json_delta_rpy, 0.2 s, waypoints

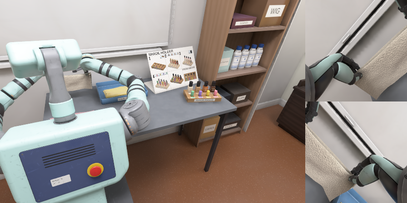R 745 -97 185, 34 0 -94, 94 1 34, 3, tips 13 29 104, 18 44 106, 5 44 106. L 745 98 183, 34 0 -94, -94 0 -34, 3, tips 14 -34 102, 18 -50 105, 3 -50 105. Base. Camera -392 -65 707, 75 -34 -56, -38 -92 4

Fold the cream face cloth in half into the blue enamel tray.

{"right": {"position": {"x": 0.4, "y": -4.1, "z": -0.6}, "rotation": {"roll": 0.3, "pitch": -0.1, "yaw": 0.0}, "grip": 0.01, "thumb": {"thumb_x": 1.5, "thumb_y": 21.2, "thumb_z": -8.6}, "index": {"index_x": -2.3, "index_y": -17.0, "index_z": -7.1}, "middle": {"middle_x": -0.5, "middle_y": -9.3, "middle_z": -5.1}}, "left": {"position": {"x": 0.3, "y": -3.7, "z": 0.4}, "rotation": {"roll": 0.2, "pitch": 0.0, "yaw": 0.0}, "grip": 0.00, "thumb": {"thumb_x": 1.0, "thumb_y": -12.9, "thumb_z": -5.4}, "index": {"index_x": -1.2, "index_y": 13.3, "index_z": -5.3}, "middle": {"middle_x": 0.5, "middle_y": 6.1, "middle_z": -2.8}}, "base": {"forward": 1.9, "left": -92.8, "turn_left": -0.2}}
